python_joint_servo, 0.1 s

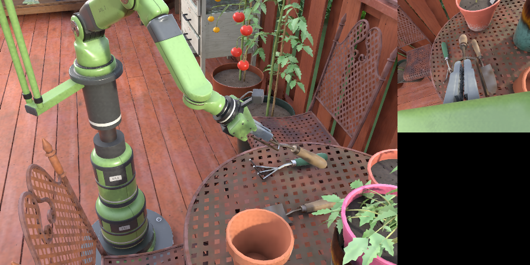R joints 19 56 79 -90 -51 -104, 613 -47 926, 60 50 -62, 63 -78 -1, 5. Camera 828 -783 1506, -40 69 -60, 87 50 0
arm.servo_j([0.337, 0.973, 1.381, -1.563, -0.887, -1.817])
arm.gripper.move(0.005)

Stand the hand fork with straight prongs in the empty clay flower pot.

arm.servo_j([0.393, 0.863, 1.415, -1.679, -0.871, -1.668])
arm.gripper.move(0.000)
